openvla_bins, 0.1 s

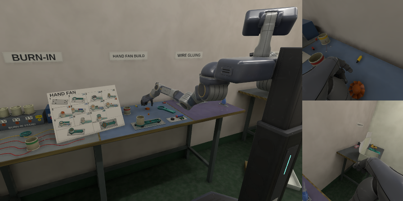R 800 -199 1222, -8 64 77, 73 -48 48, 96, tips 15 -12 123, 21 106 124, 4 106 125, -13 107 122, -28 104 102. L -38 37 1392, 3 72 69, 99 4 -9, 50, tips 15 -2 124, 15 -91 125, 6 -44 74, -10 -40 66, -22 -39 60. Base. Camera 533, 1 -95 -32

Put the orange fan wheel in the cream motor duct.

128 128 128 128 128 128 255 128 128 128 128 128 128 128 128 128 128 128 128 128 128 128 128 133 129 128 128 128 116 128 128 128 128 129 128 128 128 128 128 128 128 128 128 128 128 128 128
